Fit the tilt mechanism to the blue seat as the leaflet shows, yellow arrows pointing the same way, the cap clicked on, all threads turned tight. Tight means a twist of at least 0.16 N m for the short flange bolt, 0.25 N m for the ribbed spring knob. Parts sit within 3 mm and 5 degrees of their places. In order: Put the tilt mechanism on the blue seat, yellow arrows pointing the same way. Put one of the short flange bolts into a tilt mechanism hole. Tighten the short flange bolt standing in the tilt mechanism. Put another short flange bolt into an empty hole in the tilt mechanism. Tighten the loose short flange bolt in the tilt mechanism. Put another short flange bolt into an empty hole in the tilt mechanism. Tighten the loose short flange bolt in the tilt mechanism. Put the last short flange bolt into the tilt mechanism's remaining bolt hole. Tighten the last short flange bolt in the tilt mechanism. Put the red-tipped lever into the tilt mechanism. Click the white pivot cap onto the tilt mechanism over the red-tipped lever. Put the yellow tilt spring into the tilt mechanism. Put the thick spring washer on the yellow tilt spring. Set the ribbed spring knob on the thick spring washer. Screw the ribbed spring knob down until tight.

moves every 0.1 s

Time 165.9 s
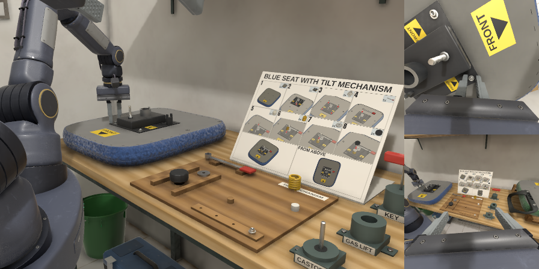C516 R485494348543541581589495455110e397464347 L421579569500600500403500475018e394473513

L500491499500499500504
L501482497500498500500
L505469492502495499500
L510459487505491498500
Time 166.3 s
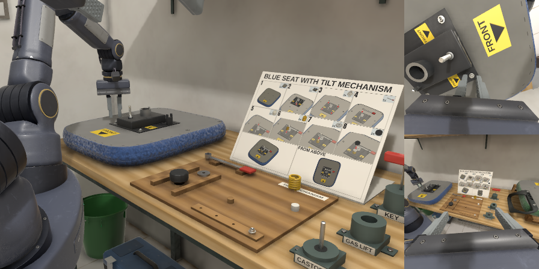C516 R485494349543541581589495455110e397464347 L423571568501600501404501472022e393470508

L514451481509488495500
L519449475512486492500
L527459466513485488500
L534473457514484484500
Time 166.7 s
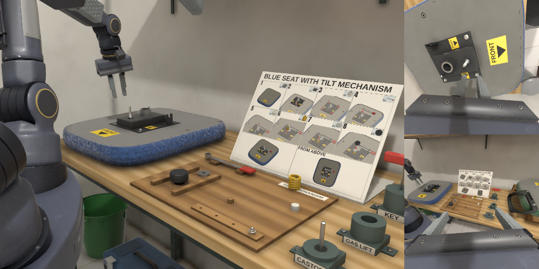C516 R485494348543541581589495455110e397464347 L431552557510598519413518455022e386462486

L538488451511484481500
L539497449506484479500e488496457
L538504448498485482500
L537509446492486486500
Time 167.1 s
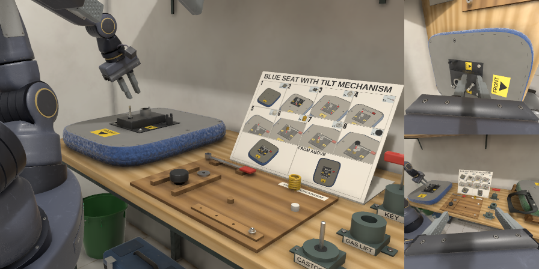C516 R485494348543541581589495455110e397464347 L445549538529590533432544441022e380459468

L537513446490487489500
L536514447489488491500e508498499
L536514446488489492500e513498503
L536514447488489492500
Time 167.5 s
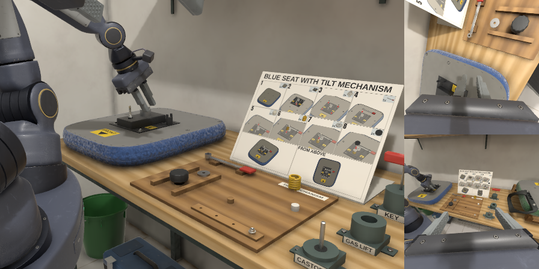C516 R485494348543541581589495455110e397464347 L463555511537589526454542422022e383459466

L532512452488490493500
L530510455489491494500
L530510457489491495500
L532511454488490495500e532499487
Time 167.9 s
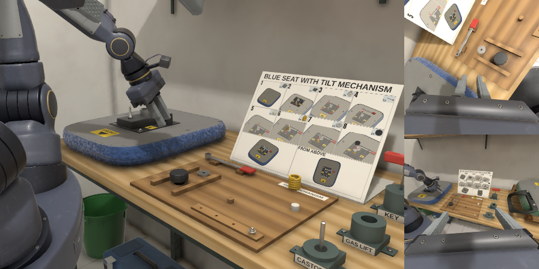C516 R485494348543541581589495455110e397464347 L476560490542589518470533411022e393458466

L534511451487490495500e535500478
L535511448487489496500e536503477
L536512445486489497500e537506477
L535512446485489498500
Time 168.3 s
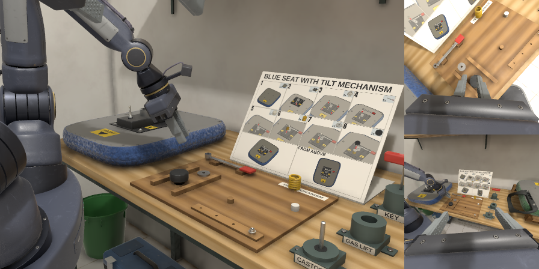C516 R485494348543541581589495455110e397464347 L490566468544589510486517402022e408459454

L536512445485488501500
L535512445486487507500
L534513445487486512500e540526454
L532514447489485518500e541539439
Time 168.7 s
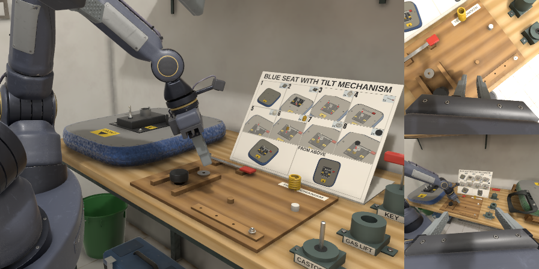C516 R485494348543541581589495455110e397464347 L504573445533594501506498400022e424467439

L530514447492485521500e542550438
L525513454496487518500e537548458
L521511462498488514500
L518510470500491509500
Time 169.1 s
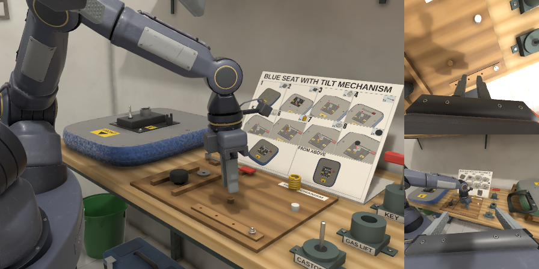C516 R486495348543541581589495455110e397464347 L515579424507600499528497404022e440487418

L518510472500494505500
L517511472500495503500
L516511474500495502500
L513510480500495501500
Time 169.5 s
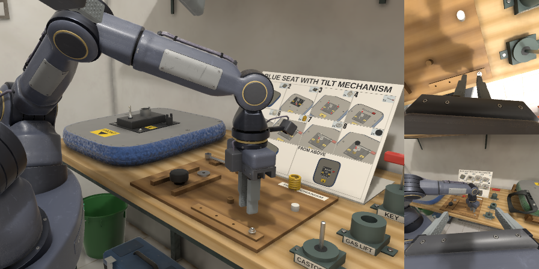C516 R486494348543541581589495455110e397464347 L523584412500600500537500407022e449500414

L508506487500497500500
L503503495
L500500499
hold
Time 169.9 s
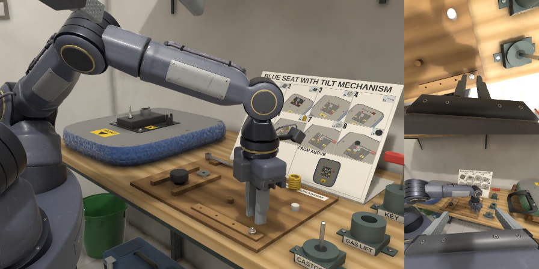C516 R486494348543541581589495455110e397464347 L525587409500600501539501408022e451503413

hold
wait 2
L499499501500499500500
hold
L499499502
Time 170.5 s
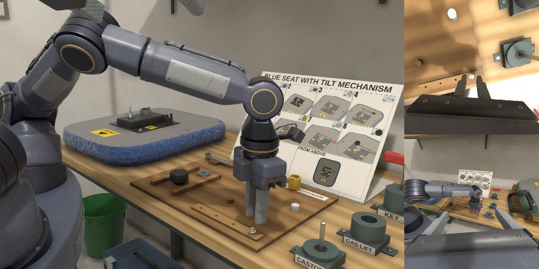C516 R486494348543541581589495455110e397464347 L525586409500600500540500408022e451503413

hold
hold
hold
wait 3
L498506499
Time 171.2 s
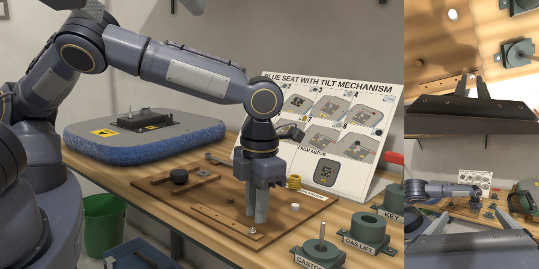C516 R486494348543541581589495455110e397464347 L525586409500600500540500408022e451503413

L497512498499501499500
L497513499
L498510500500500500500
L499506500
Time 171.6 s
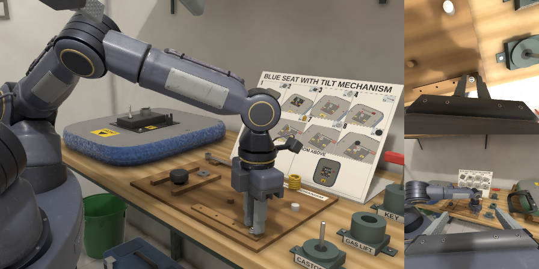C516 R486494348543541581589495455110e397464347 L524592408500600500539500408022e451505412

hold
L499499501
L499499501500500500478
hold
hold
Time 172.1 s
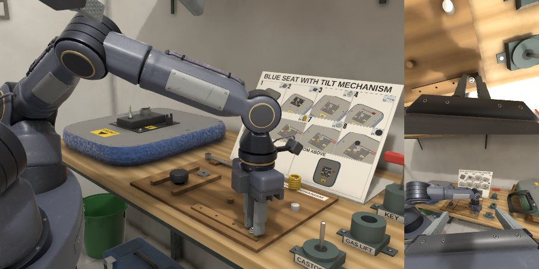C516 R486494348543541581589495455110e397464347 L524592408500600500539500408015e451506412

hold
hold
hold
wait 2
L499491501
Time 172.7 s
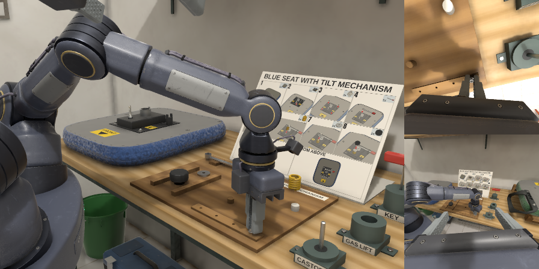C516 R486494348543541581589495455110e397464347 L524592408500600500539500408008e451506412

L498484504499499499500
L494478514499495498500
L491476528499492497500
L487475542499491496500
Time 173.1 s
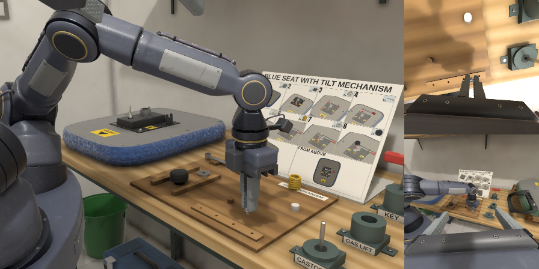C516 R486494348543541581589495455110e397464347 L522583417503600499547497412008e447498414

L484476551498491494500e481463518
L485478555495486485500
L487481555494480478500
L486481558495478477500
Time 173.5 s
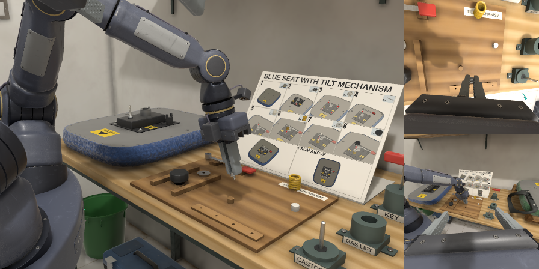C516 R486494348543541581589495455110e397464347 L517574437524597494561480423008e436481423

L485482559496480480500
L484483561498481487500
L482484562498482493500
L481485560498483497500
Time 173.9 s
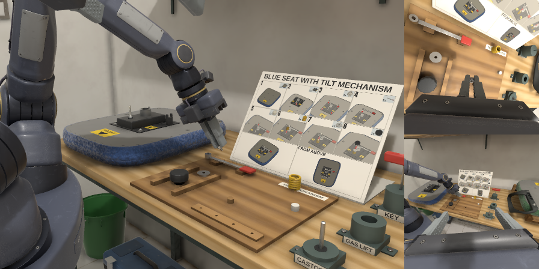C516 R486494348543541581589495455110e397464347 L510566466546589501576462447008e427470435

L480484561498483499500
L480484560499484500500
L481485559499484500500
L480485561498483500500
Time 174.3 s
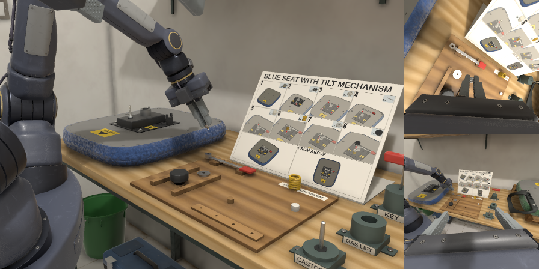C516 R485494348543541581589495455110e397464347 L503560489545589509585460465008e425466442

L480484562498483500500
L481484560498484500500
L481485559499484500500
L480485560499483499500
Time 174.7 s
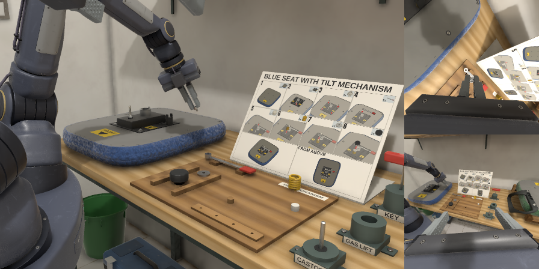C516 R485494348543541581589495455110e397464347 L494553519541589518591460491008e428466450

L480486559498483499500
L483490546498487500500e503499525
L491495525499493500500e483491530
L498497508e480491521
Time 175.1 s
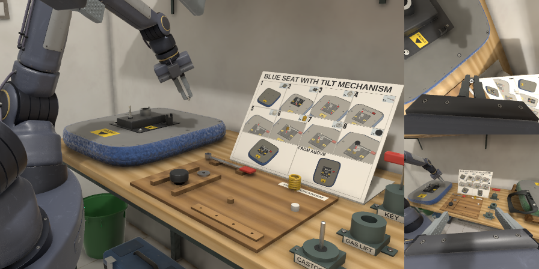C516 R485494348543541581589495455110e397464347 L488550535539590522591459507008e427464462

Le491496507
L500499499501500500500
hold
hold
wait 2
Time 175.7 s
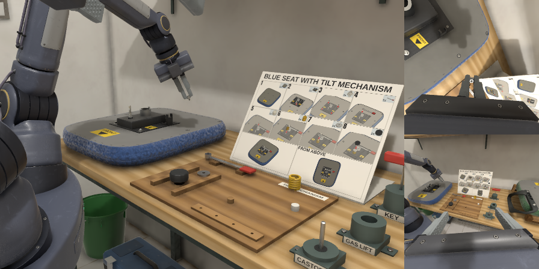C516 R485494348543541581589495455110e397464347 L489549535539589523591459506008e425463464

L499501499
hold
hold
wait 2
L499497500
